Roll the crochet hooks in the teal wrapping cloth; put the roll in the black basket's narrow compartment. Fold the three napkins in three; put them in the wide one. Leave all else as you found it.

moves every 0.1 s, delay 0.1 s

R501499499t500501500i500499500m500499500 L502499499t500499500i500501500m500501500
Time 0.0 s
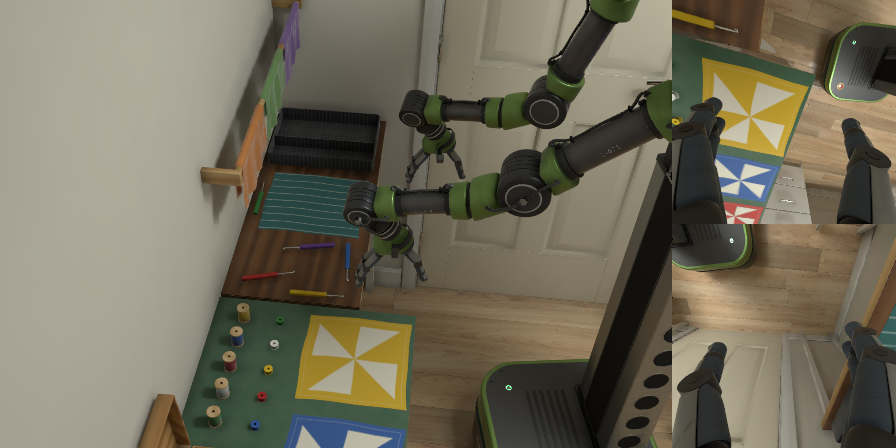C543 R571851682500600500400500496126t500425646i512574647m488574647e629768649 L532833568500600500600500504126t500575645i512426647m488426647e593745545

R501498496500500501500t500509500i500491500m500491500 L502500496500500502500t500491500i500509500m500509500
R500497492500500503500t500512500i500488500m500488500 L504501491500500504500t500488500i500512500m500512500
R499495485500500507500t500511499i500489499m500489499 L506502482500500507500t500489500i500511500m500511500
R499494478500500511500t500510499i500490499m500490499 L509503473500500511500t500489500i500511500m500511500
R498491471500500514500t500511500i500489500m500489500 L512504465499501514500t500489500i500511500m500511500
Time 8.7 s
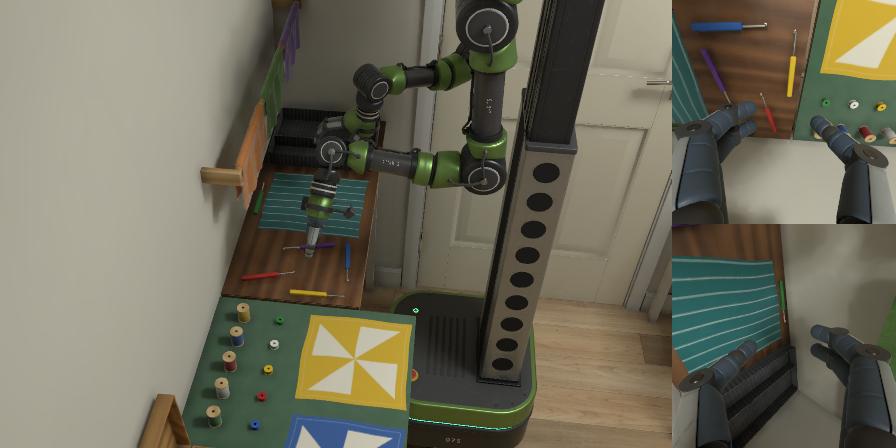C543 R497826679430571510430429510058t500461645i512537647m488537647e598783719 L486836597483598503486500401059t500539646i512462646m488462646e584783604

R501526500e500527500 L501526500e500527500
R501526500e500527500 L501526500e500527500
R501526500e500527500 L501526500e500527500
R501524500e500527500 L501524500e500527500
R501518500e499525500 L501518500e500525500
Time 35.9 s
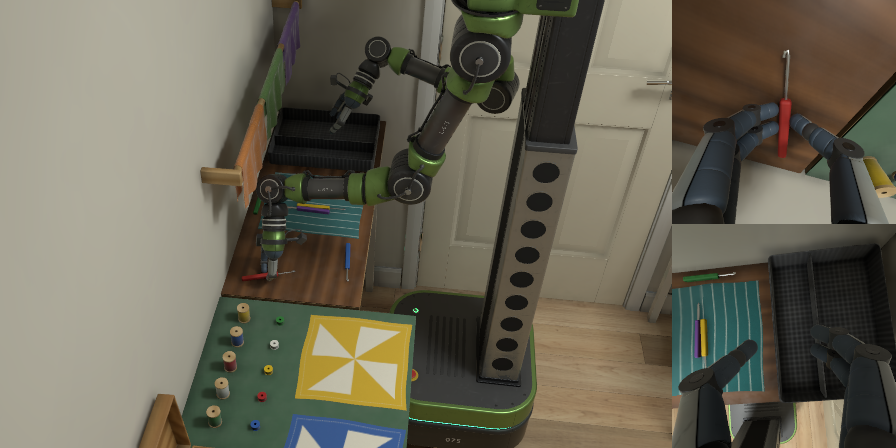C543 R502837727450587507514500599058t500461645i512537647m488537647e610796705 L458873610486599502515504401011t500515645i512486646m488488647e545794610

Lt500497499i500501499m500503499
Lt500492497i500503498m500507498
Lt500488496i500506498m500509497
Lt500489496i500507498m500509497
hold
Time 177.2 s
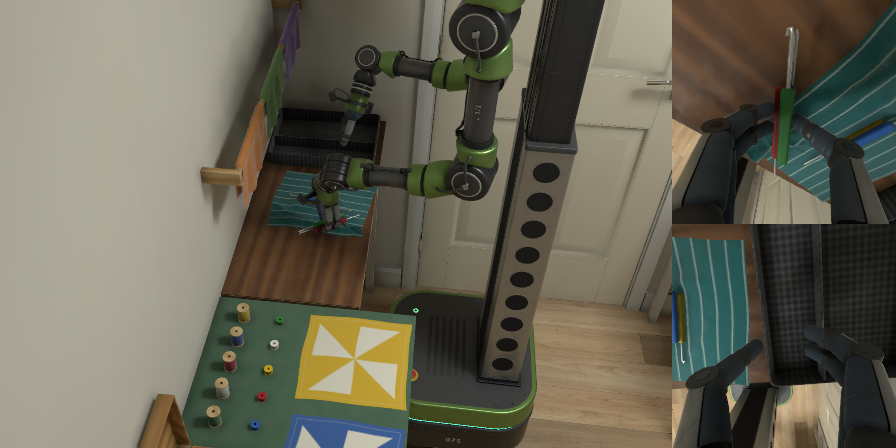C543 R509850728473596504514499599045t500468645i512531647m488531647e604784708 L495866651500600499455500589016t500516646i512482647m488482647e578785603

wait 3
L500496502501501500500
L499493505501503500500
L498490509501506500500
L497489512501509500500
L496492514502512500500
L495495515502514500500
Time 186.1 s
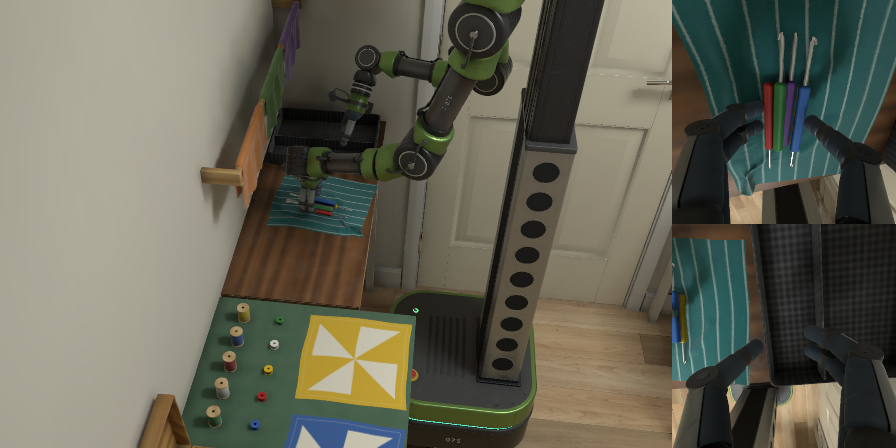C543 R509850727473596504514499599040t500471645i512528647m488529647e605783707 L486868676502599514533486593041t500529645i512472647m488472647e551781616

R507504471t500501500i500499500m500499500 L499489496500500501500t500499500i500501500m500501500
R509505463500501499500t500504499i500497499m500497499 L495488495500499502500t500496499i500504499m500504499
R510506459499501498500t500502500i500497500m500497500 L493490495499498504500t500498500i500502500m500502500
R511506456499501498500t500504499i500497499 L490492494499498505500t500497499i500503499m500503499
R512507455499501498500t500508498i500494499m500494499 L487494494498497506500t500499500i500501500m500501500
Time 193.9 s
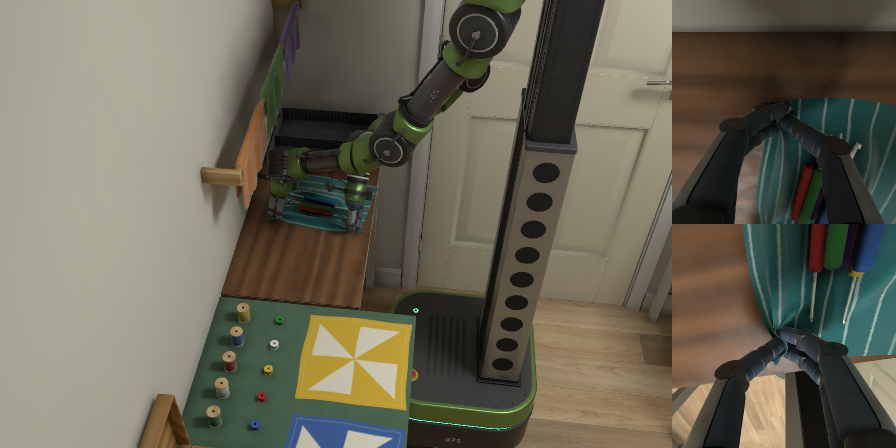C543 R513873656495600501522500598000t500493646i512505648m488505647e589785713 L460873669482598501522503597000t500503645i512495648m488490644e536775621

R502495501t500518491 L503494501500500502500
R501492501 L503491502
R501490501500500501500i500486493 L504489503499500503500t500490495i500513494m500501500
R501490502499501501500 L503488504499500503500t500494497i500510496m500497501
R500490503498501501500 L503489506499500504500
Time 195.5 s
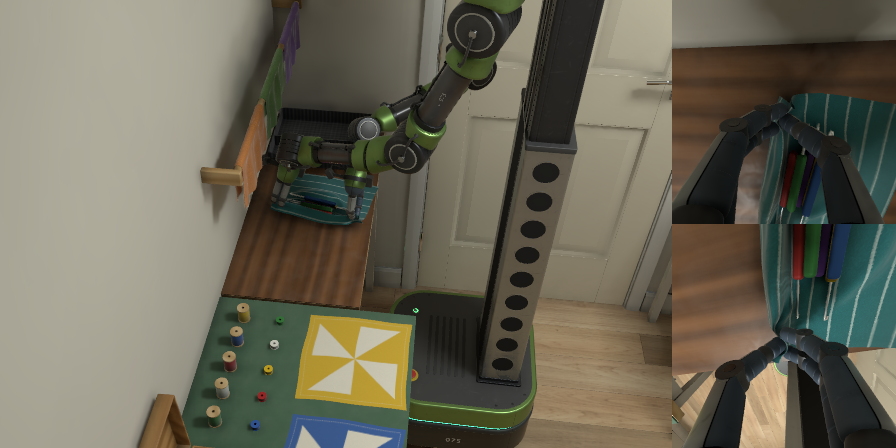C543 R513865659495600496523505597000t500493646i512505648m488505647e594785716 L462865674472596499524508597000t500504645i512495648m488488645e545779620

R502500501499501501500 L501499501499500500500
R502499502 L501499503498500500500
R502499504497502501500 L501498506497501501500
R502499506496502501500 L501498509496501501500
R503499508495502501500 L501497512495502501500
R504498509494502501500 L502497513494502501500
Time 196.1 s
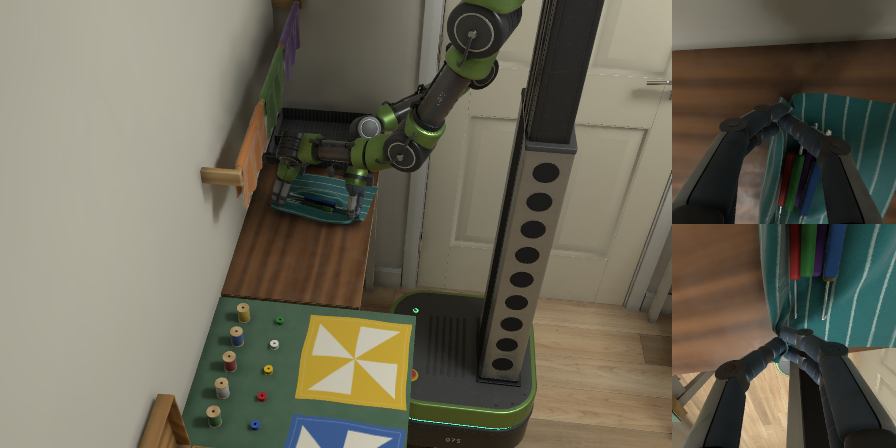C543 R513865660493600493525509596000t500493646i512505648m488505647e596785717 L462865676472596496524512596000t500504645i512495648m488488645e544778622

R504498510494503501500 L502497514493502501500
R504500511494503501500 L503499513493502501500
R504501512494503500500 L502499513493502501500
R504502512493502500500 L503500513493502501500
R504503512493502500500 L503501512493502501500
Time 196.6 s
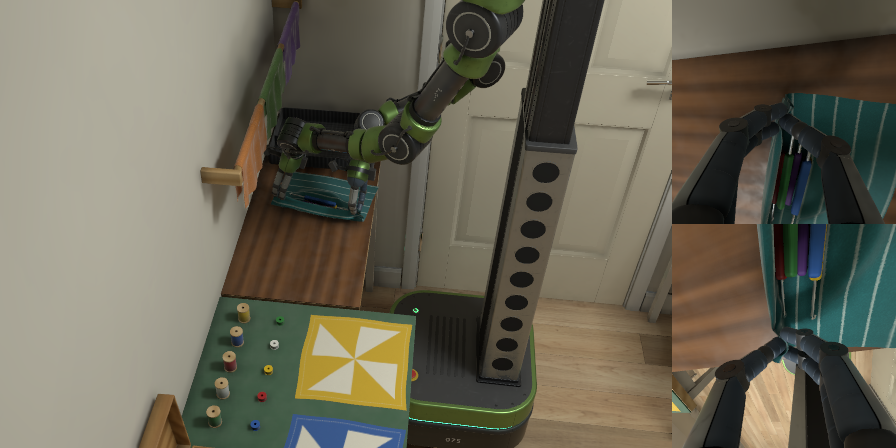C543 R515865665492598484529517594000t500493646i512505648m488505647e601784718 L463865681470595487527521594000t500504645i512495648m488488645e541776627

R504503512493502501500 L503501513493502500500
R504504512494502501500 L503502512493502500500
R505504512494502501500 L503502512493502500500
R505505511494502501500 L504502511494502500500
R504504510494501501500 L504502510495501501500
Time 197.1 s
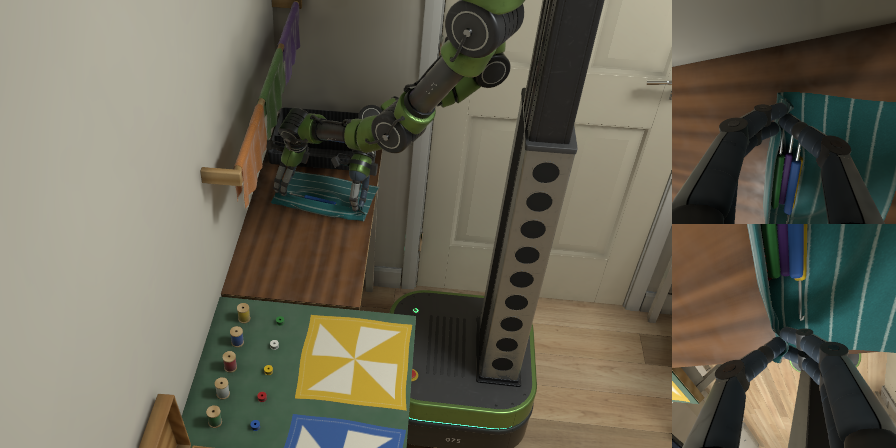C543 R516867670491596475531526591000t500493646i512505648m488505647e605784717 L464866686470593478530531590000t500504645i512495648m488488645e537772634

R503504507496501500500 L503502508496501501500
R502503505497501500500 L502501505497501500500
L502500503498501500500
R501500501
hold
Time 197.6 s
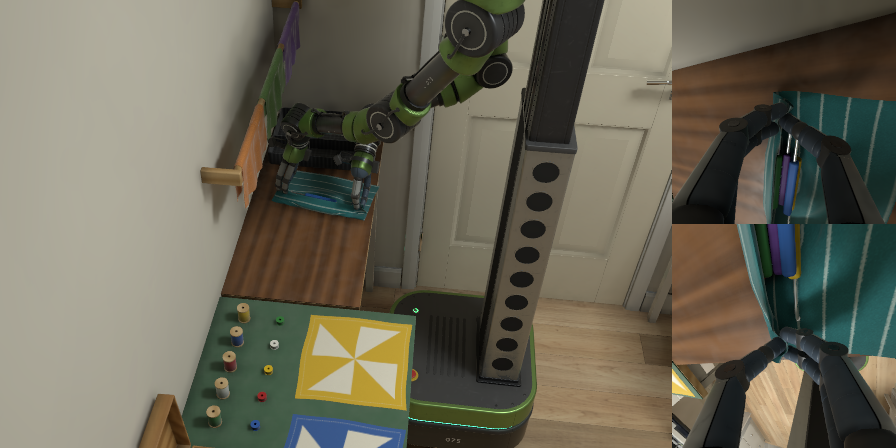C543 R517868672490595470532531589000t500493646i512505648m488505647e605784716 L465866689469591474531535588000t500504645i512495648m488488645e536770638

hold
hold
hold
hold
hold
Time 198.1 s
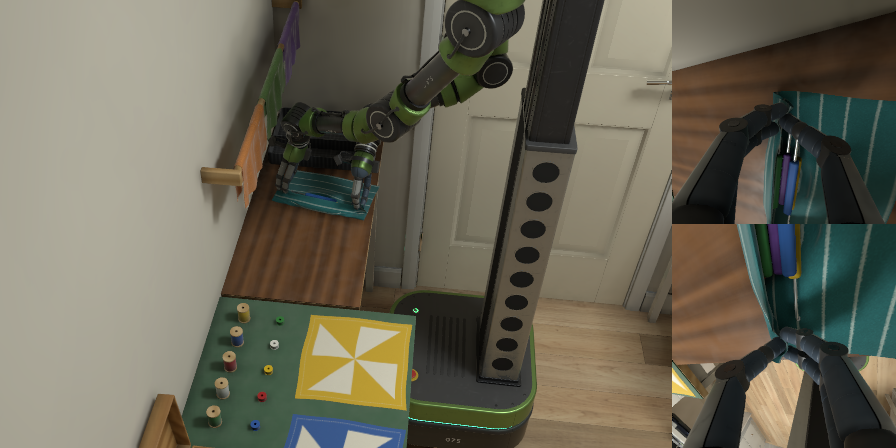C543 R517868672490595470532531589000t500493646i512505648m488505647e605784716 L465866689469591474531536588000t500504645i512495648m488488645e536770638

hold
hold
hold
hold
R500498499 L500498499501500501500
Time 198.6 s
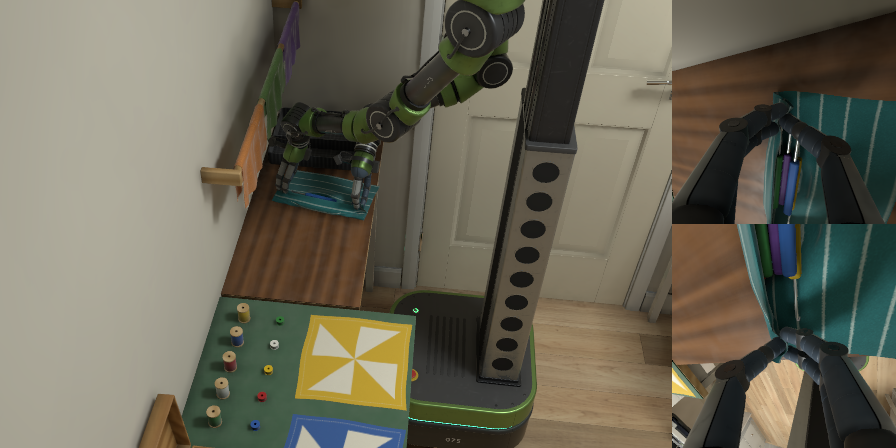C543 R517868672490595470532531589000t500493646i512505648m488505647e605784716 L465866689469591474531535588000t500504645i512495648m488488645e536770638

R500496498501500500500 L500496498
R500495497502499500500 L501495497502500501500
R501494497503499500500 L501494498503500501500
R501493496503500499500 L501494497503500501500
R501493496503500499500 L500493497503501502500
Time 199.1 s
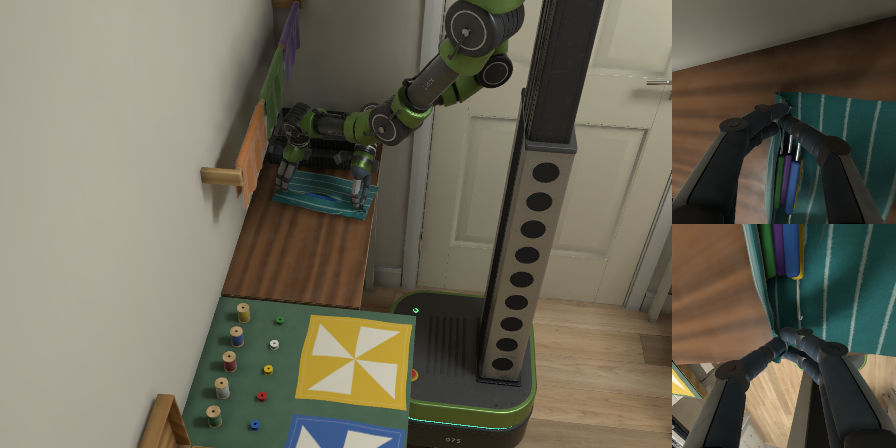C543 R517866672490596472532529590000t500493646i512505648m488505647e606783717 L465865689468592476530534589000t500504645i512495648m488488645e538772635

R500492496503500499500 L500493497503501502500
R501492497503500500500 L500493497503501502500
R501492497503500500500 L501493497503500502500
R501492497503500500500 L500493498504500502500
R500493496 L501494497
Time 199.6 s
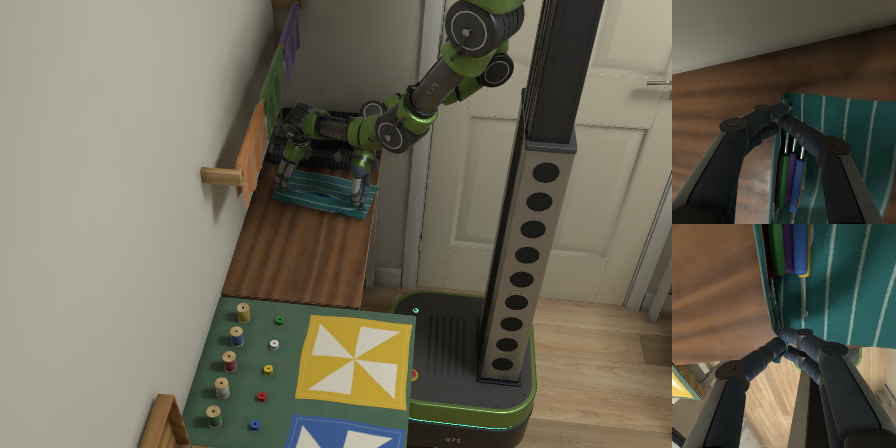C543 R516863671491597476532525591000t500493646i512505648m488505647e606783718 L464862688465592481530531590000t500504645i512495648m488488645e542775631

R500493496502499500500 L500494498503501501500
R500494497502500499500 L500495497503501501500
R501495498502500499500 L500495498
R501496498 L501496499502500501500
hold
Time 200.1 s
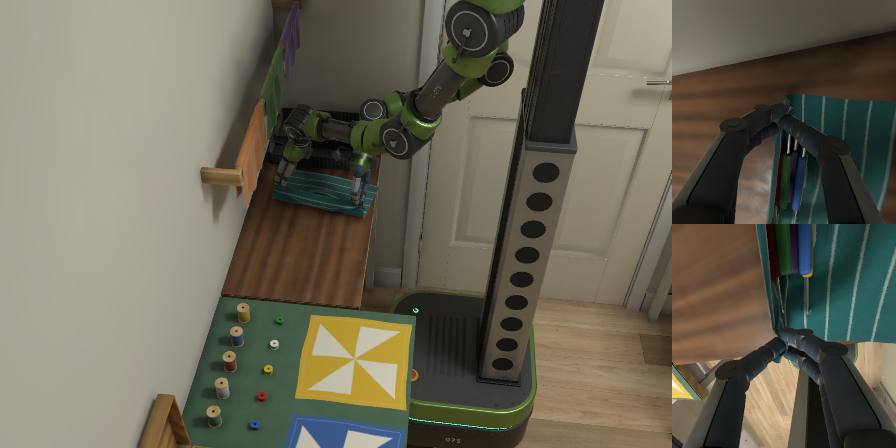C543 R516861670492597479532522592000t500493646i512505648m488505647e606783718 L464860687464592485531527591000t500504645i512495648m488488645e543776629

L501499499
hold
hold
hold
hold
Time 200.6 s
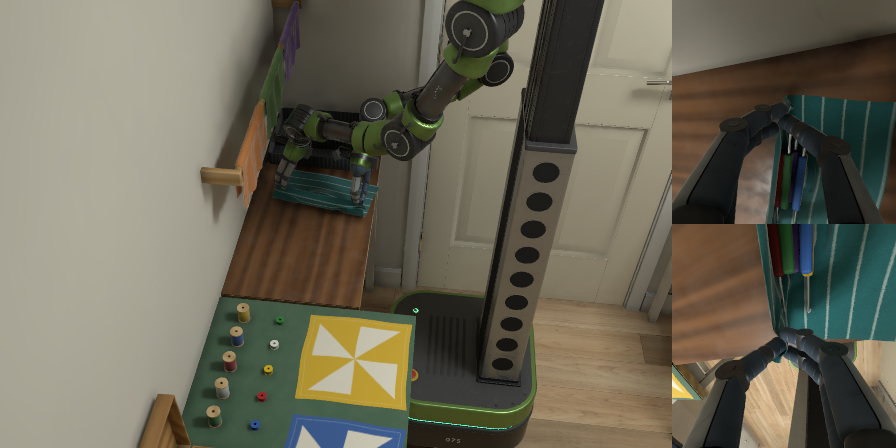C543 R516861669492598479532522592000t500493646i512505648m488505647e606783718 L464860687464592485530527591000t500504645i512495648m488488645e544777629

hold
R501500501 L501500501499500500500
R502501503 L501500503498500500500
R502502506498500501500 L502501506497500500500
R503503508497500501500 L503502509497500500500
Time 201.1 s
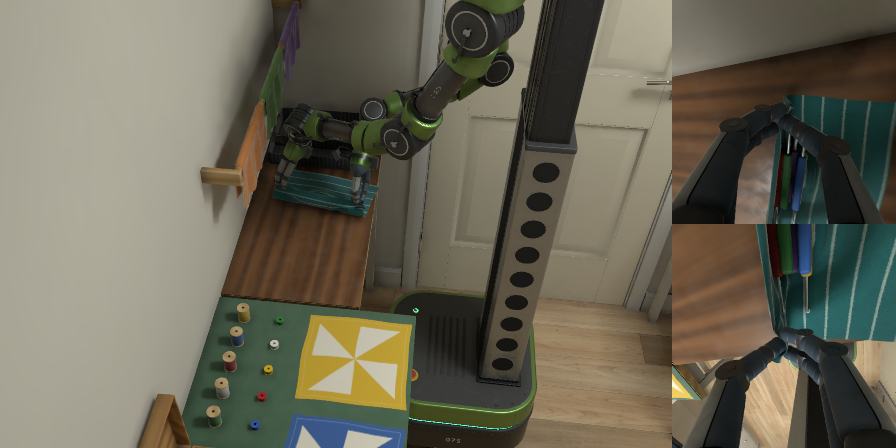C543 R517861670492597479532523592000t500493646i512505648m488505647e606783718 L464861688464592484530528591000t500504645i512495648m488488645e543776630

R503505510496500501500 L503504511496500500500
R503506511496500501500 L503505511495500499500
R503507512495500501500 L503506512494500499500
R503508512495500501500 L503506512494499499500
R503508512495500501500 L503507512494499499500
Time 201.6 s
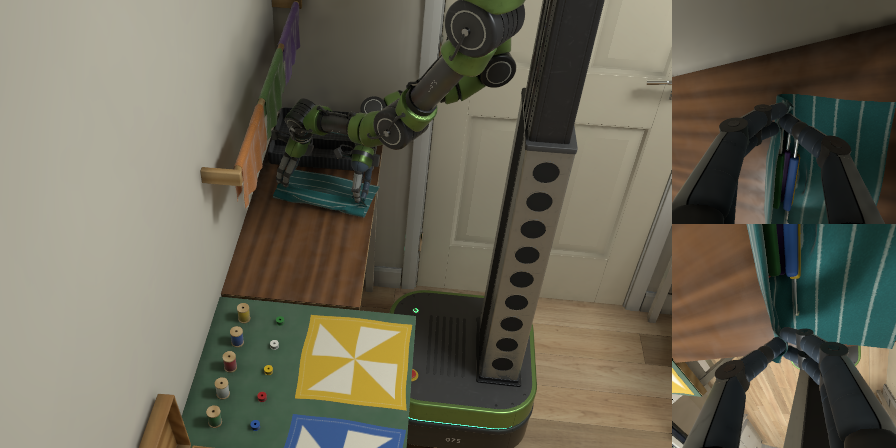C543 R517864675491596473532529590000t500493646i512505648m488505647e608783716 L465863692465591477530534589000t500504645i512495648m488488645e539772637

R504509511495500501500 L503508511495499498500
R504510510495500501500 L503509510495499498500
R503510508496500501500 L503509509496500499500
R502510507497500501500 L503509508496500499500
R502509506497500500500 L504508506497500499500
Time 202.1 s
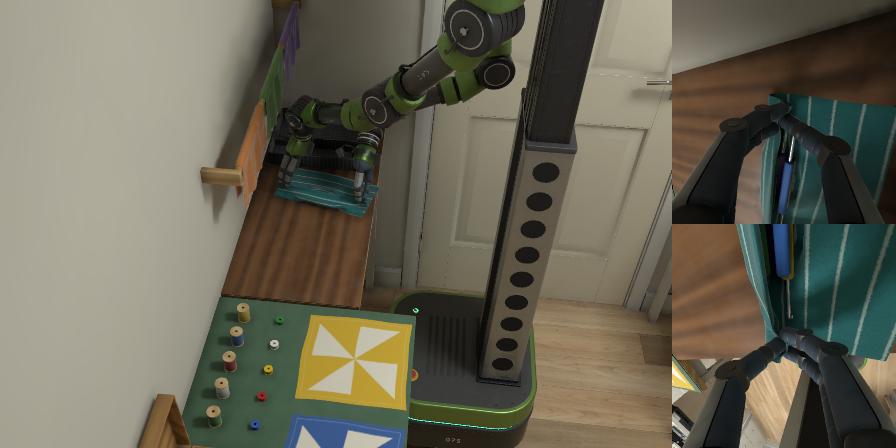C543 R518868679490594466531535588000t500493646i512505648m488505647e607783714 L466867697467589470530540586000t500504645i512495648m488488645e531763647

R502507505498500500500 L504505503t500493497i500511496m500501500
R502506503 L504502501i500510496e483474519
R502503501 Le488481514
L502499500500500500500
L502499499
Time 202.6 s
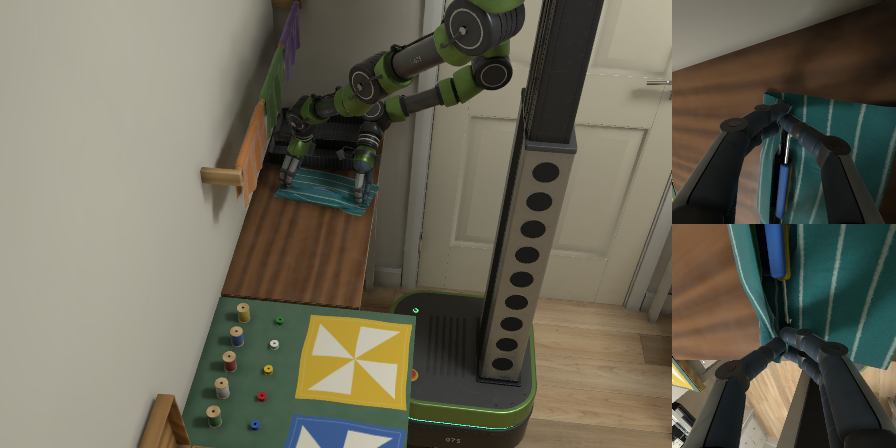C543 R519870680490593465531537587000t500493646i512505648m488505647e606783714 L467869698467589468531542586000t500504645i512495648m488488645e525754654

hold
hold
hold
Lt500496498i500507497m500499500
L500499500502499500500t500507500i500496498m500494501
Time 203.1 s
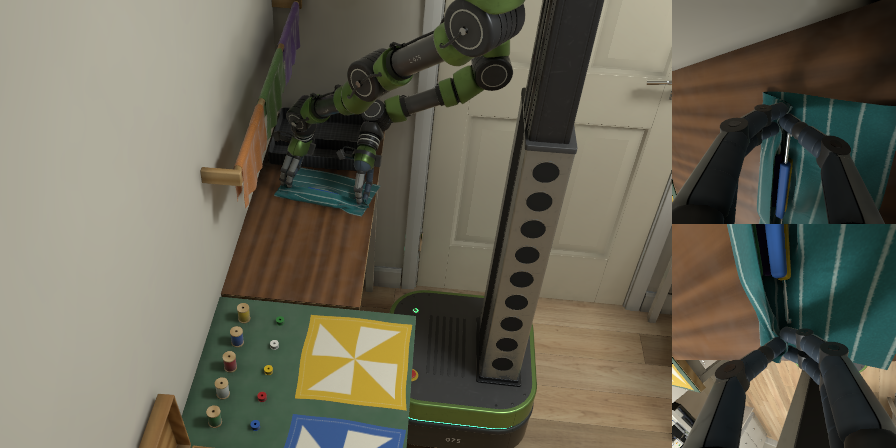C543 R519870680490593465531537588000t500493646i512505648m488505647e606783714 L467869698467589468531542586000t500504645i512495648m488488645e525753655

L500499501504499499500t500519500i500485498m500489501e507513489
L500498501505500499500t500520501i500482499m500488502
L502496501506500499500t500517500i500483500m500492501
L502494500507500500500t500508500
L503493499508500500500m500498500
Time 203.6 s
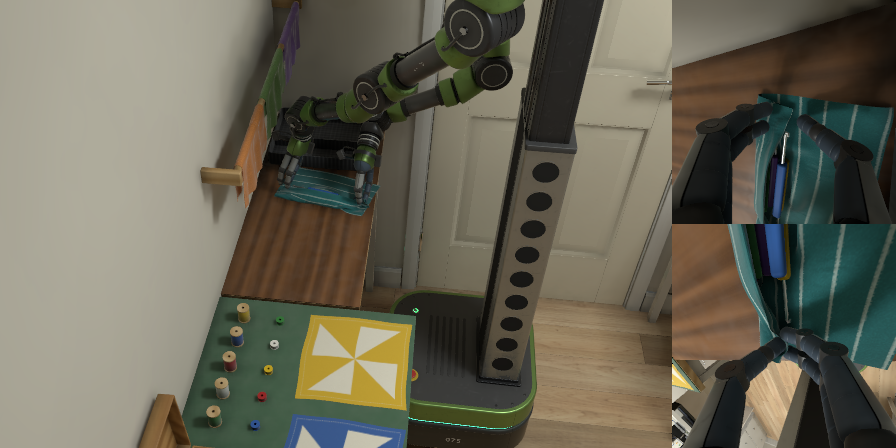C543 R519870680490593465531537588000t500493646i512505648m488505647e606783714 L467868699469591474530535588033t500526645i512476647m488476647e530762648

L503492499509500500500
L503492499509500501500
L502491499509501501500
L503491498508501501500
L503491498508501501500
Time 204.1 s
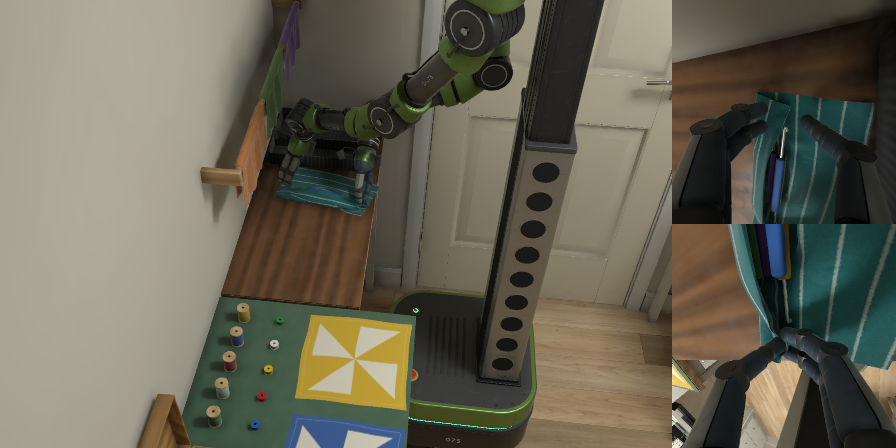C543 R519870680490593465531537588000t500493646i512505648m488505647e606783714 L468865699468594486531525592035t500526645i512474647m488475647e537771638

L504491496508500500500
L506491495508500500500
L507490493508500499500
L508490492508500499500
L507491492508500499500
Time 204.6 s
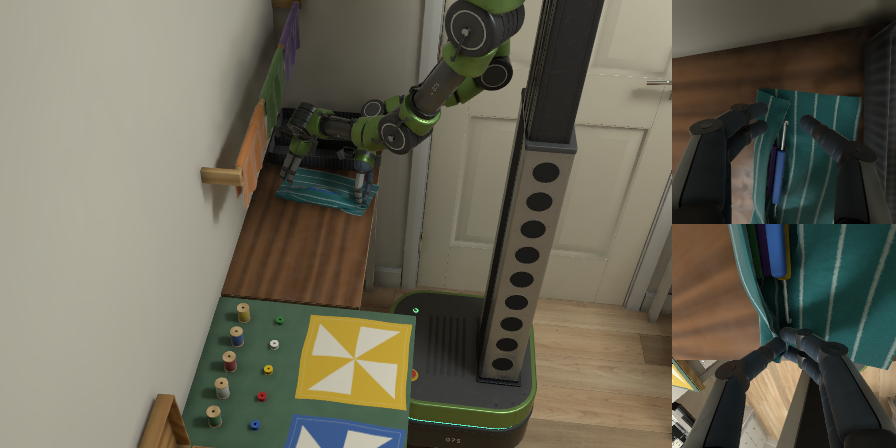C543 R519870680490593465531537588000t500493646i512505648m488505647e606783714 L470861698469595496531514594035t500526645i512474647m488475647e544776631

L507492493507500500500
L505493495506500500500
L504495496
L503497497
L502498498501500500500
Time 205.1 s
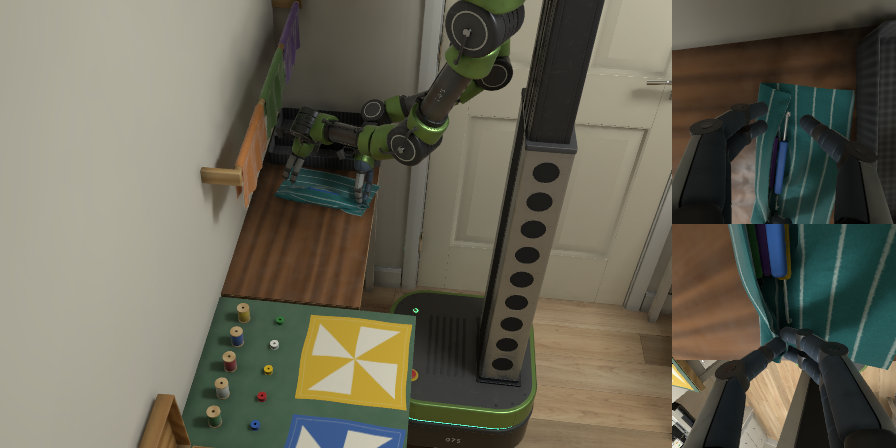C543 R519870680490593465531537588000t500493646i512505648m488505647e606783714 L472859696469595503531507595035t500526645i512474647m488475647e548778626

hold
hold
hold
R501499500501500500500 Lt500504500i500496500m500496500
R501498501503500500500t500509495i500494496m500496497 Lt500513500i500488500m500488500
R502496502507499500500t500493499i500509499m500510500 Lt500517500i500484500m500483500
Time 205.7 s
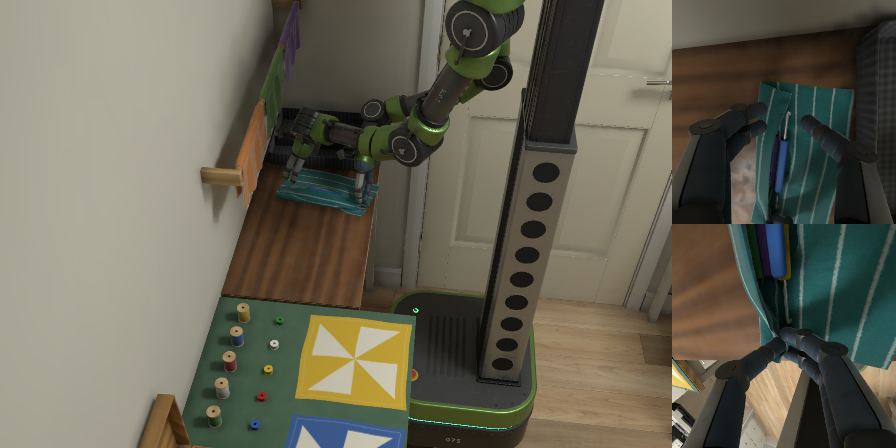C543 R519870680490593466531536588000t500493646i512505648m488505647e606783714 L472859696469595504531506595044t500531646i512470647m488470647e548779626

R502493503510499501500t500481500i500519499m500519500 Li500487500
R503489502512499503500t500479500i500521499m500520500
R504487501513499505500t500486500i500514500m500513500
R505485500513499506500
R505485501513498506500
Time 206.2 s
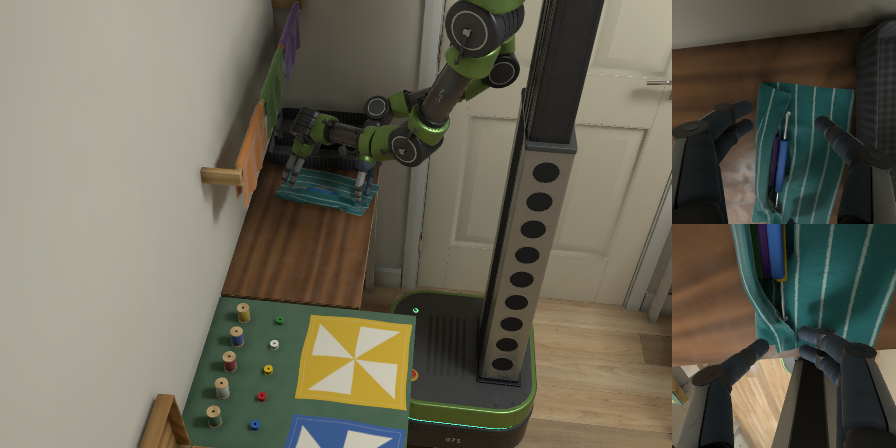C543 R520866682486597481529522593034t500474645i512525646m488525646e612782716 L472859696469595504531506595070t500544645i512458647m488457647e548779626

R504485507512498506500
R504487513511497506500
R503488521509497505500
R503489527508496504500
R503490530507496504500
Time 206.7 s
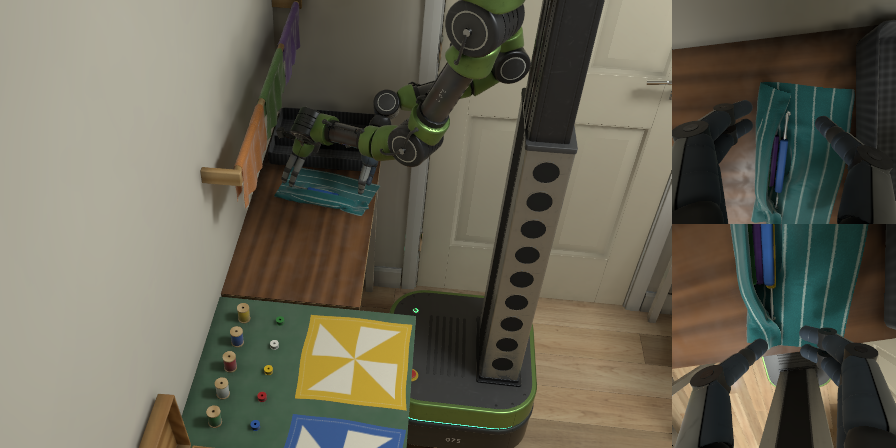C543 R521861688479598495524510597035t500473645i512525646m488525646e618780717 L472859696469595504531506595070t500544645i512457647m488457647e548779626

R503491532506496503500
R503491532506496503500
R501491532506496503500
R499491531506496503500
R496491531
